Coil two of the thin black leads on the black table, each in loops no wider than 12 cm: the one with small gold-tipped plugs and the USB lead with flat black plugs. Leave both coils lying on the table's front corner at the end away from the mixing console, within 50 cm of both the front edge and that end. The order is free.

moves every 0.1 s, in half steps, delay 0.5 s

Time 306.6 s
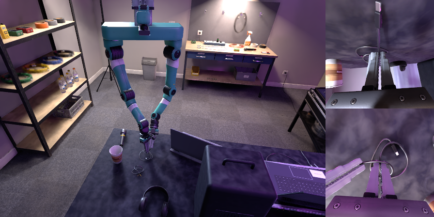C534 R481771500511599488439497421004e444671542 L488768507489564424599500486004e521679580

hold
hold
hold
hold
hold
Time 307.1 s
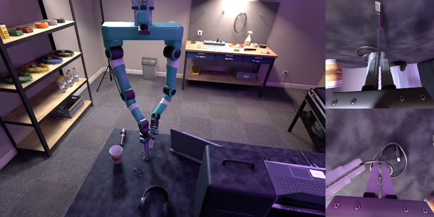C534 R481771500510599488438497421004e444671542 L488768507489565424599500486004e521679580

R500500500496456505500
R500500500490410510500
R500500500487376514500
R498500501486368517500 L498502501
R491502500489390513500 L492506502
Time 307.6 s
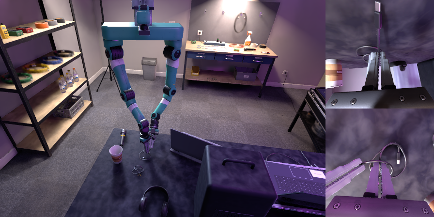C534 R481771500510599488438497421004e444671542 L488768507489565424599500486004e521679580

R480504502492418511510 L483512503503500501500
R474504503493440508509 L474516503504500500500
R472504504494450506510 L472516504506500499500
R471500505494466501500
R466494505492482498500 L489506501
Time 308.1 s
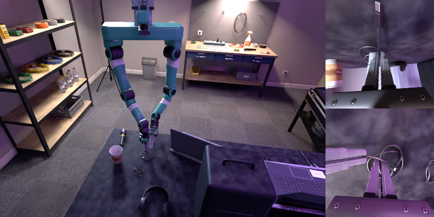C534 R481771500510599488501488401004e444671543 L488768508489565424599500486004e520679579

R462480505485494490500 L497502502
R458466507480498484500
R461454508478500480500
R467448507477494483500
R480460502475462496500
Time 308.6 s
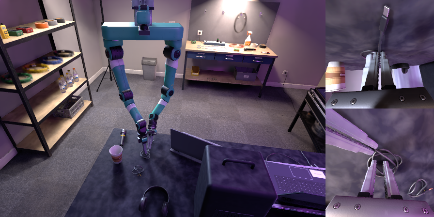C534 R476772500511599487540484410015e438674547 L483770508490567426599500486004e516679576

R489476501471424514500
R497492499470396528500
R500498500469384535508
R500500500468380536500
R500500500468378536500
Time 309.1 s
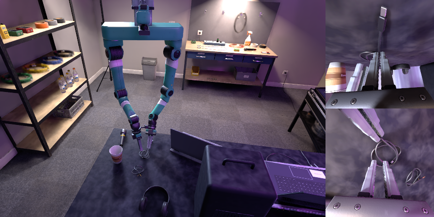C534 R468764502522594475541467415015e425679564 L483770508489567426599500486004e516679576

R500500500468378538500
R500500500468378538500
R500500500468380538500
R500500500468380538500
R500500500468378538500
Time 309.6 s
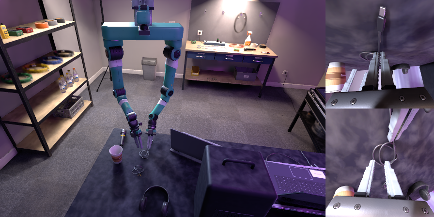C534 R467762502524593472588467466023e424679566 L483770508490567426599500486004e516679576

R500500500470378537500
R500500500470378537500
R500500500469378535500 L501500502
R500500500468378536500 L502500503503500501500
R500500500468378536500 L501500506
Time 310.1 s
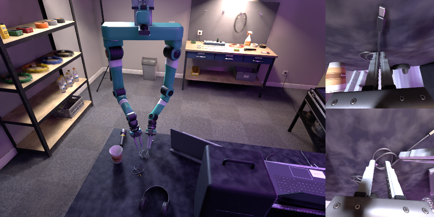C534 R467762502524593472580498559023e424679566 L483770508490567426599500486004e516679576

R500500500468380538500 L502500508
R500500500468380538500 L502500508
R500500500468378538500 L501498506502500499500
R500500500468378536500 L500498504
R500500500468378536500
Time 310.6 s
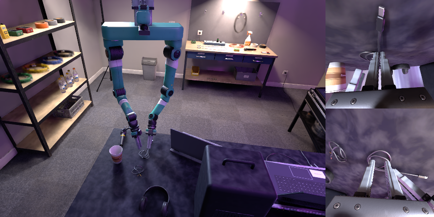C534 R467762502524593472512526596023e424679566 L483770508489567427599500486004e516679576

R500500500471386534500 L501500502
R500500500480418525500
R500500500489454513500
R500500500
hold
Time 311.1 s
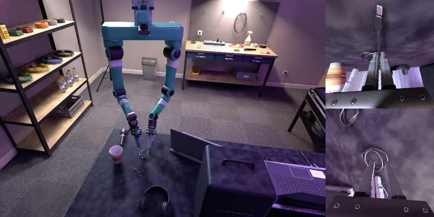C534 R467762502524593472423536553023e424679566 L483770510490568428599500486004e518679577

hold
hold
R532500496
R563500490
R582506487502500503500
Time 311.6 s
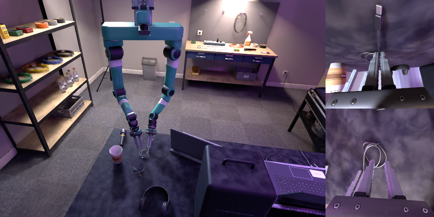C534 R467762502524593472405528510023e424679566 L483770510490568428599500486004e518679578

R576514488507500508500
R552526492514500513500
R529536495521500518500
R512534498524500519500
R504526500523500517500
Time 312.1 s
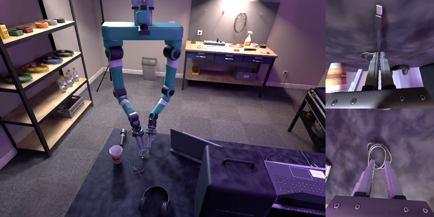C534 R475763500524593472404528510023e427679561 L483770510490568428599500486004e518679578

R501514502516500512500
hold
hold
R500500500501500502476
R500500500500500500500
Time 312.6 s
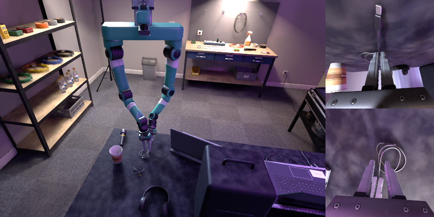C534 R482768499514598483402516512023e439675549 L483770510490568427599500486004e518679578

hold
hold
hold
hold
hold
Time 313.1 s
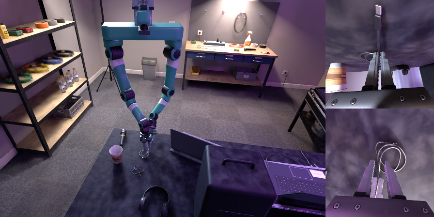C534 R482770499510599488402512513020e444671543 L483770510490568428599500486004e518679578

hold
R497508502 L500508504504500500522
R492514502498500501500 L501516511507500501500
R494514501494500501500 L504520523
R496508500489498501500 L507518537504502500500
R498504501485498502500 L511512558503504498500
R500502500481498503500 L514506575503504498500
